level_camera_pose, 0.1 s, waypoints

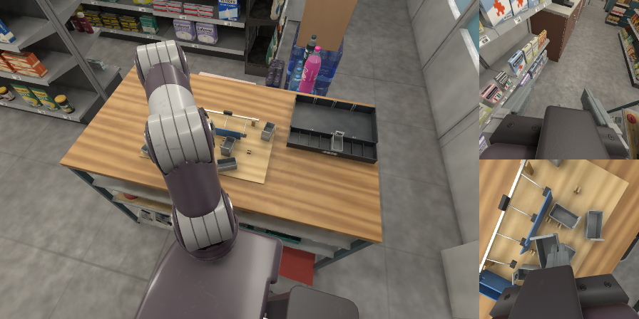R -128 718 568, 30 94 12, 40 -1 -92, 2. L -489 528 -365, -87 50 4, 5 0 100, 94. Base. Head -75 58. Camera 1711, 0 85 53, 100 0 0
R468680392530594512540499408002 L378632159413550504505500600094 B500500500 E500500

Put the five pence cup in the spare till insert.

R487680395529594517552500415000 B501500500 E503500
